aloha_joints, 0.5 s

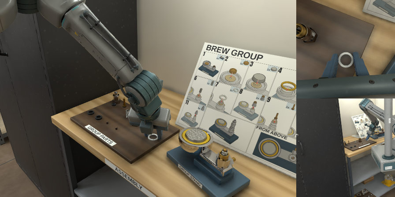R joints -45 59 -49 106 95 55 64, 609 161 28, 25 38 -89, 83 -55 0, 32. Torso joints 574. Camera 412 -429 468, 26 85 -45, 96 -29 0
[-0.780, 1.023, -0.864, 1.842, 1.652, 0.958, 1.125, 0.29, 0.574]

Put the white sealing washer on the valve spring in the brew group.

[-0.797, 0.910, -0.994, 1.822, 1.482, 1.002, 1.345, 0.25, 0.573]
